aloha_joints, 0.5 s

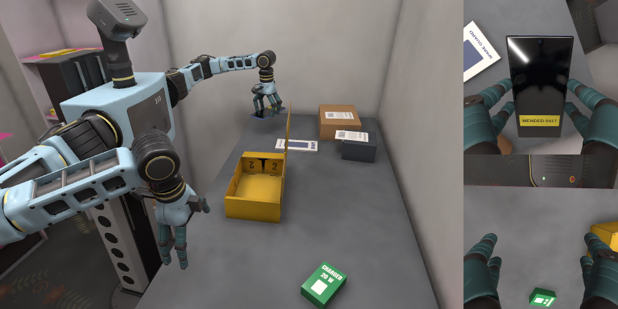R joints 115 89 -102 129 -73 91 131, 351 -291 915, 0 21 -98, 0 98 21, 112, tips 19 -66 131, 19 66 131, -19 66 131, -19 -66 131. L joints 96 96 -88 106 91 -97 -20, 375 491 890, 1 2 -100, -87 49 0, 69, tips 19 41 131, 19 -44 131, -19 -44 131, -19 41 131. Torso joints 582. Base. Camera 593 -657 1342, -29 82 -50, 95 29 -7
[1.668, 1.673, -1.535, 1.846, 1.580, -1.696, -0.344, 0.62, 0.019, 0.041, 0.131, 0.019, -0.044, 0.131, -0.019, -0.044, 0.131, -0.019, 0.041, 0.131, 2.001, 1.551, -1.789, 2.246, -1.272, 1.593, 2.291, 1.00, 0.019, -0.066, 0.131, 0.019, 0.066, 0.131, -0.019, 0.066, 0.131, -0.019, -0.066, 0.131, 0.582, 0.000, 0.000, 0.000]

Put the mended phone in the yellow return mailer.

[1.757, 1.643, -1.605, 2.267, 1.655, -1.692, -0.669, 0.49, 0.019, 0.018, 0.128, 0.019, -0.009, 0.125, -0.019, -0.009, 0.125, -0.019, 0.007, 0.124, 2.026, 1.552, -1.815, 2.246, -1.274, 1.590, 2.290, 1.00, 0.019, -0.066, 0.131, 0.019, 0.065, 0.131, -0.019, 0.066, 0.131, -0.019, -0.067, 0.130, 0.582, 0.000, 0.000, 0.000]
